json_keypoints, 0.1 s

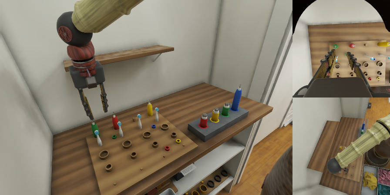R 694 376 155, 19 -5 -98, -19 -98 2, 43. Base. Camera 220 510 432, 70 -54 -47, -64 -76 -7
{"arm": {"points": [671.5, 382.6, 272.2, 700.1, 407.2, 154.0, 688.3, 345.6, 155.0]}, "base": [0.0, 0.0, 0.000]}

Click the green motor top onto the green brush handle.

{"arm": {"points": [684.4, 405.1, 260.5, 713.9, 430.8, 142.8, 702.3, 369.1, 143.2]}, "base": [0.0, 0.1, 0.000]}
